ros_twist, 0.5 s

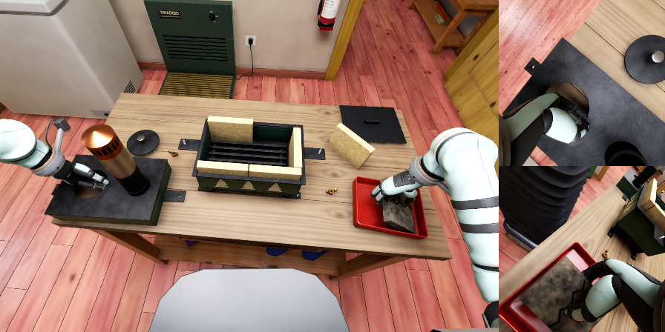R 344 -367 55, -9 -41 -91, 19 88 -42, 41, tips 12 13 105, 20 68 105, 5 66 105. L 398 366 60, -9 -83 -55, -4 -55 83, 0, tips 14 -42 99, 21 -51 107, 7 -50 108. Base. Camera 118 1 599, 52 -1 -85, -1 -100 0

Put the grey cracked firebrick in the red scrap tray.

right_twist: {linear: {x: 0.006, y: 0.026, z: -0.046}, angular: {x: -0.04, y: 0.01, z: 0.00}}
right_gripper: {position: 0.055}
right_thumb: {thumb_x: -0.001, thumb_y: -0.006, thumb_z: 0.000}
right_index: {index_x: 0.001, index_y: 0.010, index_z: 0.001}
right_middle: {middle_x: 0.000, middle_y: 0.004, middle_z: 0.001}
left_twist: {linear: {x: 0.000, y: 0.000, z: 0.000}, angular: {x: 0.00, y: 0.00, z: 0.00}}
left_gripper: {position: 0.001}
left_thumb: {thumb_x: 0.000, thumb_y: 0.000, thumb_z: 0.000}
left_index: {index_x: 0.000, index_y: 0.000, index_z: 0.000}
left_middle: {middle_x: 0.000, middle_y: 0.000, middle_z: 0.000}
cmd_vel: {linear: {x: 0.000, y: 0.000}, angular: {z: 0.000}}
